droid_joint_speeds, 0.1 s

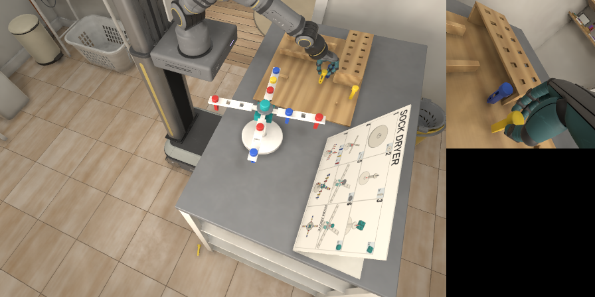R joints 27 42 34 95 -8 17 -27, 587 52 931, 0 -1 -100, 89 46 0, 17, tips 13 25 104, 18 54 105, 3 54 105. Torso joints 586. Base. Camera 595 -787 1717, -26 43 -87, 91 40 -7

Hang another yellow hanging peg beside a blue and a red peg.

[0.16, -0.46, -0.17, 0.09, 0.17, 0.17, 0.33, 0.98, 0.000, 0.000, 0.000, 0.000, 0.000, 0.000, 0.000, 0.000, 0.000, 0.000, 0.000, 0.000, 0.00]
